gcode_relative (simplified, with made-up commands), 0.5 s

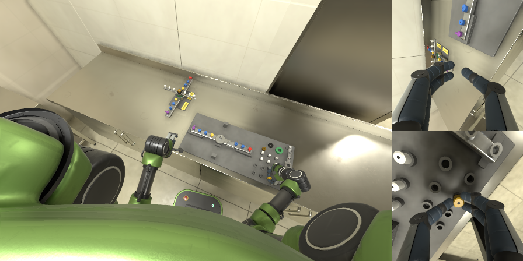R 360 -380 41, -6 -4 -100, -90 -44 7, 12, tips 0 -16 145, 12 14 146, -12 14 146. L 394 220 212, 77 0 -64, -64 0 -77, 13, tips 0 16 145, 12 -14 146, -12 -14 146. Base. Camera 94 15 941, 46 12 -88, 24 -97 0

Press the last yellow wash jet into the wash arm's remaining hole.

T1 G91 G1 X29.5 Y47.5 Z29.7 A0.4 B0.1 C0.5 S0.0
T2 G91 G1 X0.0 Y0.0 Z0.0 A0.0 B0.0 C0.0 S13.4
